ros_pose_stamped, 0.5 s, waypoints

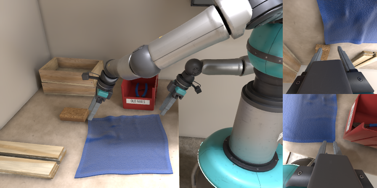R 337 140 43, 27 42 -87, 83 -56 -1, 24. L 501 395 52, 27 38 -88, -86 50 -5, 54. Camera -259 715 647, 67 -52 -54, -61 -79 0
right_pose: {position: {x: 0.3369, y: 0.1404, z: 0.0429}, orientation: {x: -0.853, y: -0.454, z: -0.226, w: 0.126}}
right_gripper: {position: 0.0236}
left_pose: {position: {x: 0.5015, y: 0.3947, z: 0.0522}, orientation: {x: -0.489, y: 0.838, z: 0.099, w: 0.221}}
left_gripper: {position: 0.0537}

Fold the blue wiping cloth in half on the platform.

right_pose: {position: {x: 0.3442, y: 0.1525, z: 0.0357}, orientation: {x: -0.853, y: -0.453, z: -0.226, w: 0.126}}
left_pose: {position: {x: 0.5033, y: 0.3983, z: 0.0398}, orientation: {x: -0.447, y: 0.855, z: 0.116, w: 0.237}}
